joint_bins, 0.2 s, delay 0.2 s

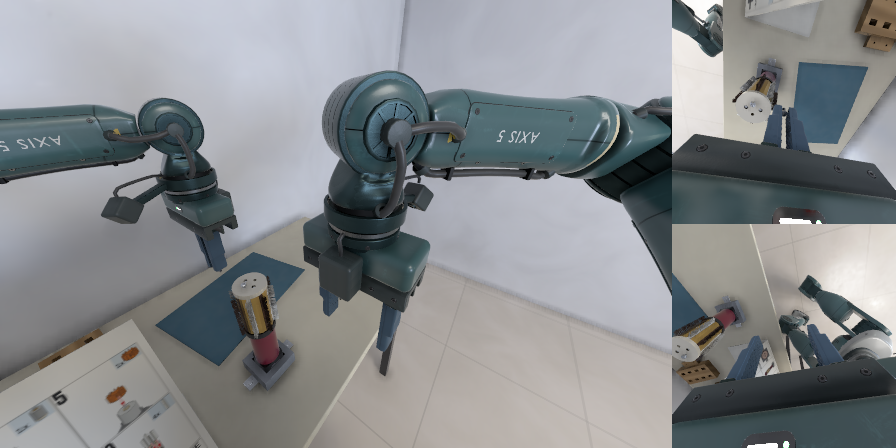R joints 117 29 -83 122 -59 94 141, 287 -63 304, 0 1 -100, -71 -70 0, 64. L joints 120 36 -102 98 -66 92 17, 444 141 290, 1 0 -100, 69 72 1, 7. Torso joints 316. Base. Head -9 29. Camera 119 -14 529, 86 -13 -49, -15 -99 0

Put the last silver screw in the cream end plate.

128 127 128 128 128 128 128 147 124 122 126 132 125 120 134 0 128 128 128 128 128 128
